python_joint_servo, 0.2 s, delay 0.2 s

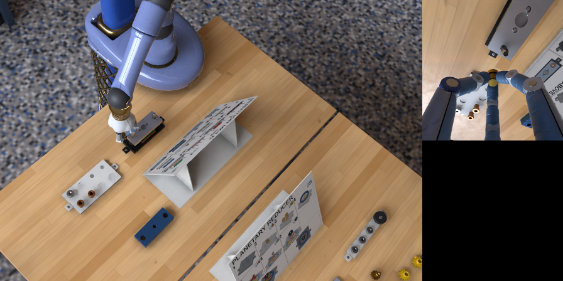R joints 38 20 -28 116 13 47 -74, 247 -353 141, 1 -1 -100, 100 1 1, 11, tips 0 -13 146, 13 7 146, -11 6 146. Torso joints 578. Base. Camera 881 -821 1734, -22 38 -90, 73 68 11
arm.servo_j([0.659, 0.341, -0.495, 2.022, 0.221, 0.816, -1.291])
arm.gripper.move(0.011)
arm.move_thumb(0.000, -0.013, 0.146)
arm.move_index(0.013, 0.007, 0.146)
arm.move_middle(-0.011, 0.006, 0.146)
torso.move(0.578)
base.move(0.000, 0.000, 0.000)

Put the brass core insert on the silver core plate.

arm.servo_j([0.503, 0.189, -0.482, 2.283, 0.137, 0.699, -1.094])
arm.gripper.move(0.000)
arm.move_thumb(0.000, -0.004, 0.142)
arm.move_index(0.000, -0.001, 0.139)
arm.move_middle(0.003, -0.001, 0.139)
